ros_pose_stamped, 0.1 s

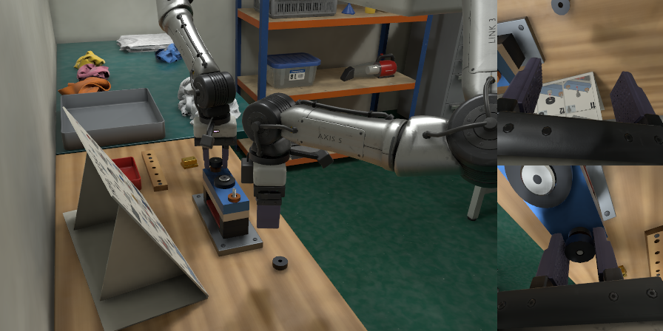R 360 -105 128, 0 0 -100, 93 -37 0, 30. L 381 181 168, 0 0 -100, 44 90 0, 80. Base. Camera 746 820 633, -40 -79 -46, -89 45 2
right_pose: {position: {x: 0.3601, y: -0.1048, z: 0.1284}, orientation: {x: -0.827, y: -0.562, z: 0.001, w: 0.001}}
right_gripper: {position: 0.0305}
left_pose: {position: {x: 0.3805, y: 0.1812, z: 0.1683}, orientation: {x: 0.228, y: 0.974, z: 0.001, w: 0.002}}
left_gripper: {position: 0.0799}
base: {forward: 0.0000, left: 0.0000, turn_left: 0.000}

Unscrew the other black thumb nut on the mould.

right_pose: {position: {x: 0.3609, y: -0.1057, z: 0.1283}, orientation: {x: -0.808, y: -0.589, z: 0.001, w: 0.001}}
right_gripper: {position: 0.0455}
left_pose: {position: {x: 0.3804, y: 0.1805, z: 0.1682}, orientation: {x: 0.228, y: 0.974, z: 0.001, w: 0.002}}
